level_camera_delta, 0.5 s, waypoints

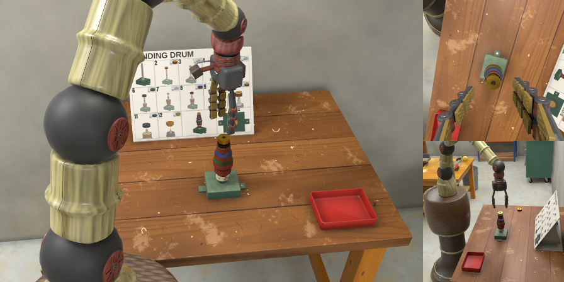R 40 719 955, -1 100 -1, -41 0 91, 70. Camera 1783, 1 64 77, 100 -1 0

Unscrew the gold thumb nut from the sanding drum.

R501503499500502499500
